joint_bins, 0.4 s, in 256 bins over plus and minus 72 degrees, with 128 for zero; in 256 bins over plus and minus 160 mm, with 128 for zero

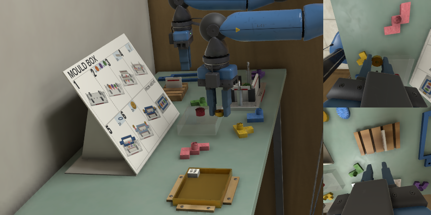R joints 12 13 82 0 -95 6, 505 -301 108, -1 0 -100, -29 -96 0, 26. L joints -15 7 85 0 -91 75, 466 113 82, 0 0 -100, 86 -51 0, 29. Torso joints 845. Base. Camera 676 1449 565, -4 -95 -32, -99 8 -10

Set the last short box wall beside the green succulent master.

135 143 100 128 141 120 70 128 128 128 128 128 128 71 128 128 128 128
